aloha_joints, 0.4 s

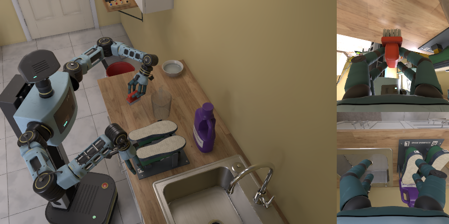R joints 104 53 -82 101 98 -92 -70, 505 -197 1157, 22 15 -97, -51 86 2, 93, tips 19 -55 131, 19 54 131, -19 54 131, -19 -55 131. L joints 81 75 -77 100 -58 103 -9, 376 298 1059, -37 -43 -82, 77 -64 -1, 21, tips 19 17 130, 19 -21 131, -19 -19 130, -19 16 130. Torso joints 738. Base. Camera 773 -930 2325, -11 66 -74, 99 17 1
[1.409, 1.307, -1.336, 1.746, -1.004, 1.796, -0.161, 0.19, 0.019, 0.017, 0.130, 0.019, -0.021, 0.131, -0.019, -0.019, 0.130, -0.019, 0.016, 0.130, 1.816, 0.920, -1.429, 1.768, 1.714, -1.613, -1.225, 0.83, 0.019, -0.055, 0.131, 0.019, 0.054, 0.131, -0.019, 0.054, 0.131, -0.019, -0.055, 0.131, 0.738, 0.000, 0.000, 0.000]

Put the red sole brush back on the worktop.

[1.272, 1.350, -1.401, 1.794, -1.100, 1.711, -0.369, 0.06, 0.019, -0.009, 0.116, 0.019, 0.019, 0.108, -0.019, 0.019, 0.108, -0.019, -0.020, 0.107, 1.816, 0.920, -1.429, 1.767, 1.713, -1.613, -1.225, 0.83, 0.019, -0.055, 0.131, 0.019, 0.054, 0.131, -0.019, 0.055, 0.131, -0.019, -0.055, 0.131, 0.738, 0.000, 0.000, 0.000]
